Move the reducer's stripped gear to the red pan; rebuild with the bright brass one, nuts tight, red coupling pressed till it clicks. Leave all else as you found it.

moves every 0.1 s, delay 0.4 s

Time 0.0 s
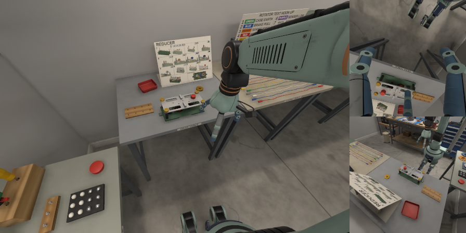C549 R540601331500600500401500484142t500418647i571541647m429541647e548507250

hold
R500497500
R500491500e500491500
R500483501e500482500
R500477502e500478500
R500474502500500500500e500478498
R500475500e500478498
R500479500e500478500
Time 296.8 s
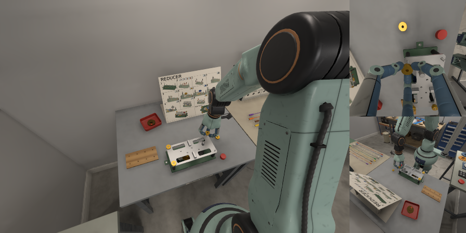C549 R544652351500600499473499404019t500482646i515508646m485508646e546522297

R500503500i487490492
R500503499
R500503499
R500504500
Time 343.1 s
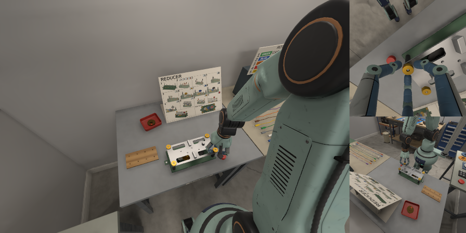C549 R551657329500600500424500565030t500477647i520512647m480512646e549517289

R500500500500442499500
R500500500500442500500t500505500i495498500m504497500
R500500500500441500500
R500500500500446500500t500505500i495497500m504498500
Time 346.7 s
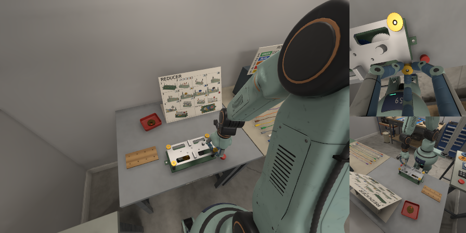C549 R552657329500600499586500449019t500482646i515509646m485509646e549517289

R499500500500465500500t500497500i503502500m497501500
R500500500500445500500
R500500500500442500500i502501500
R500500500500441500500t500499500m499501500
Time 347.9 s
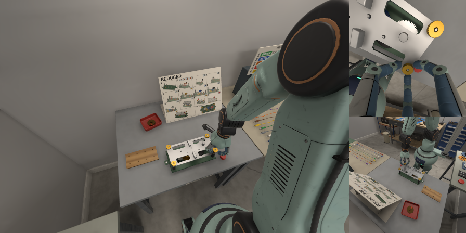C549 R551657329500600499591500541030t500477646i520512647m480511646e549517289

R500500500500441500500
R500500500499441500500
R500500500499441500500
R500500500500442500500
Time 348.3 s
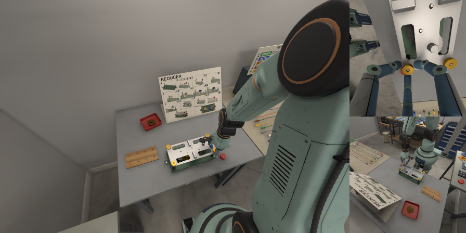C549 R551657329500600500515500599030t500477646i520512647m480511646e549517289

R500500500500442500500
R500500500500441500500
R500500500500441500500
R500500500500441500500
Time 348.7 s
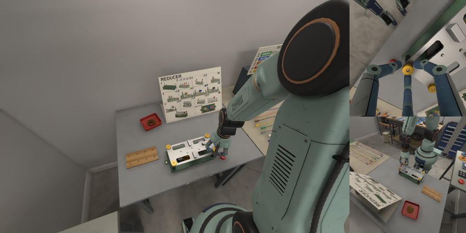C549 R551657329500600499441501580030t500477646i520512647m480511646e549517289

R500500500500441500500
R500500500500442500500
R500500500500441500500t500504500i496498500m504498500
R500500500500441500500
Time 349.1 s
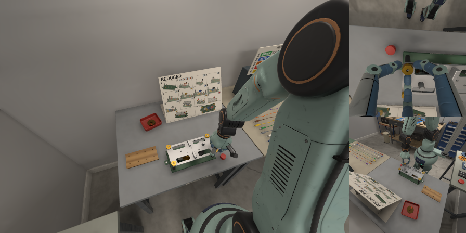C549 R551657329500600500400500504030t500477646i520512647m480511646e549517289

R500500500500446500500t500504500i496498500m504498500
R500500500500467500500t500504500i496497500m504497500
Rt500499500i500499500m504497500
Rt500503499i496497498m504498498
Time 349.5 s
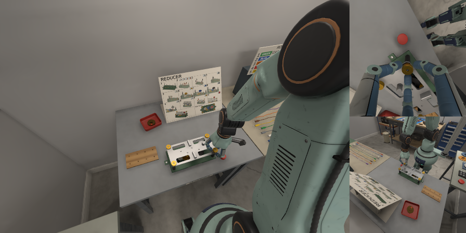C549 R551657329500600499435500424027t500479646i519511647m482511647e549517289

R500500500500500500500t500508496i490494494m510495494
Rt500510495i488493493m512494493
R500500500500504500500t500509496i489493494
R500499500501525500500
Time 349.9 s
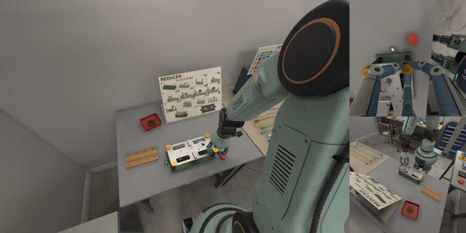C549 R551657329500600499470499405022t500480647i516510647m484509647e549517289

R500499500501547500500
R500499500500556500500t500509496i488494494m511493494
R501499500500558500500t500510496i486493493m512492493
R501499500500558500500t500512495i485493492m514491492
R500499500500559500500i484492492m515490491
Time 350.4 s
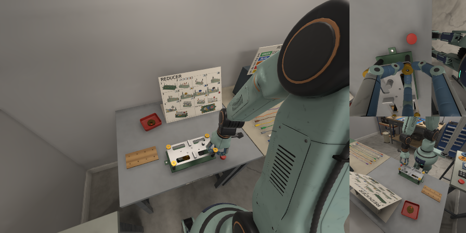C549 R551657329500600500455500411020t500482646i516509646m485509646e549517289

R500500500500559500500
R500499500500559500500
R501499500500559501500
R501500500500558501500
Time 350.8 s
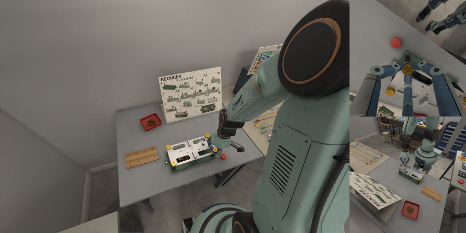C549 R552657329500600500403500477020t500482646i516509646m485510646e549517289

R500499500500559500500
R500499500500559500500
R501500500500559500500
R501499500500559500500
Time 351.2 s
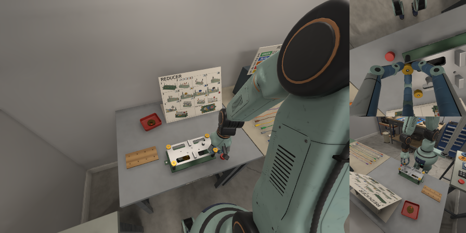C549 R551657329500600500421500562019t500483646i516509646m485510646e549517289

R500499500500559500500i483492491m514489492
R500500500500559500500
R501499500500559500500
R500499499500558500500
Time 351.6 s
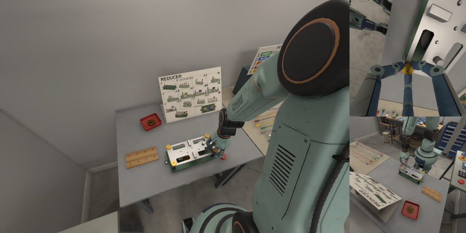C549 R551657329500600500499500600019t500482646i516509646m486510646e549517289

R500500499500558500500
R500500499500558500500
R500499500500559500500
R500499500500559500500
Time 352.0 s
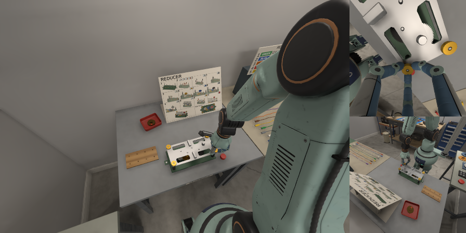C549 R551657329500600499577500563019t500482646i516509646m485509646e549517289

R500500500500559500500
R500500500500559500500t500509496i487495494m511492494
R500499500500559500500t500503499i496498498m504497498
R500499500500551500500t500499500i501500500m499501500
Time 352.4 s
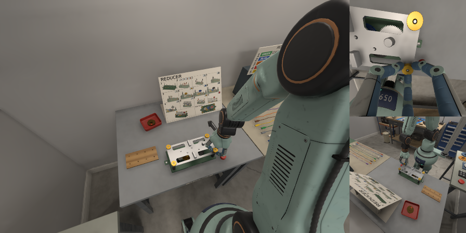C549 R551657329500600499598500480019t500482646i515509646m485509646e549517289

R500500500500509500500t500497500i503501500m497501500
R500500500500465500500t500496500i503502500m497502500
R500500500500444500500
R500500500500441500500
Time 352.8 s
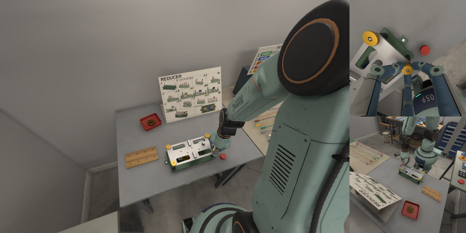C549 R551657329500600500545500411020t500482646i515509646m485509647e549517289

R500500500500442500500i501501500m498501500
R500500500500442500500
R500500500500441500500m499500500
R500500500500441500500t500499500i501500500
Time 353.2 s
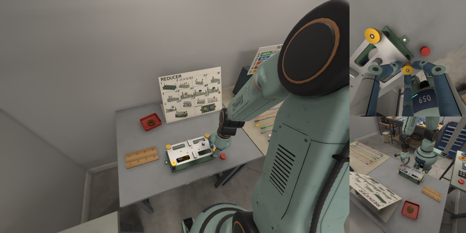C549 R551657329500600499569500428028t500478647i519511647m482511647e549517289

R500500500500441500500
R500500500500442500500
R500500500500442500500
R500500500500442500500
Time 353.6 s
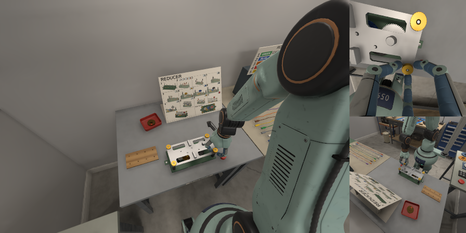C549 R551657329500600499600500508030t500477647i520512647m480512647e549517289

R500500500500441500500
R500500500500442500500
R500500500500441500500
R500500500500441500500
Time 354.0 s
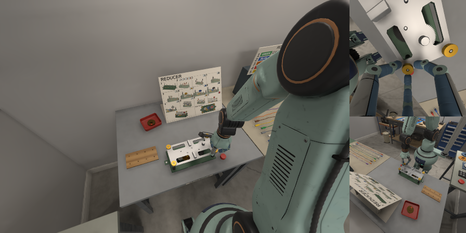C549 R551657329500600499556500583031t500476647i520512647m480512647e549517289

R500500500500442500500
R500500500500442500500
R500500500500442500500
R500500500500441500500
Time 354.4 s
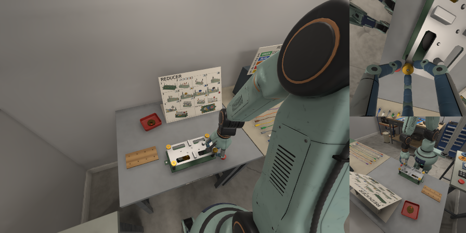C549 R551657329500600500470500595031t500476647i520512647m480512647e549517289

R500500500500441499500
R500500500500442499500
R500500500500442500500
R500500500500442500500t500505500i496498500m504497500
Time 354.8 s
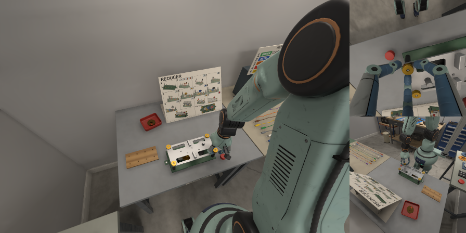C549 R551657329500600500407500537031t500476647i520512647m480512647e549517289

R500500500500441500500
R500500500500445500500t500505500i496498500m505497500
R500500500500466500500t500505500i495498500m505497500
Rt500501500i495497500m501500500
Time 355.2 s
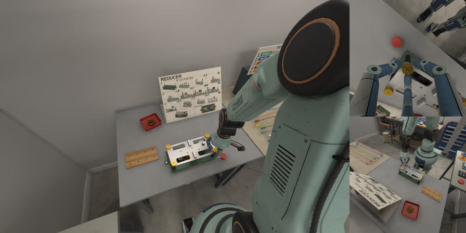C549 R551657329500600500413500451031t500476647i520511647m480512647e549517289

Rt500503499i497498499m504498498
R500500500500500500500t500508496i492495495m511495494
Rt500513494i486492492m517491491
R500500500500504500500t500510495i489493493m514493493
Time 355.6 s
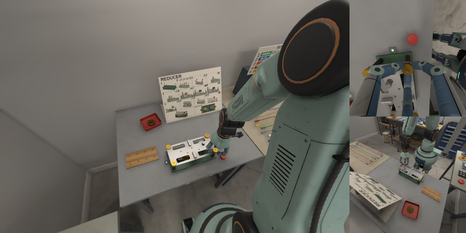C549 R551657329500600500469500405022t500481647i517510647m483509647e549517289

R500500500500525500500i489494494
R500500500500547500500
R500499500500556500500i488495494m513491493
R500499500500558500500t500511495i486494493m514490492
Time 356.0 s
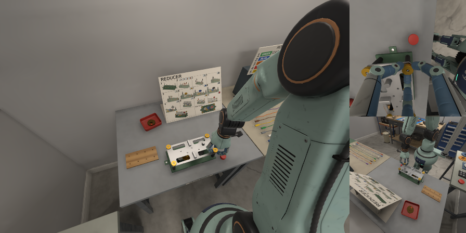C549 R552657329500600500470500405020t500482647i515509647m484509647e549517289

R500500500500559500500t500512495i484493492m516489491
R500500500500559500500t500513494i483493491m517489490
R500499500500559500500t500512494
R500499500500558500500m516488490
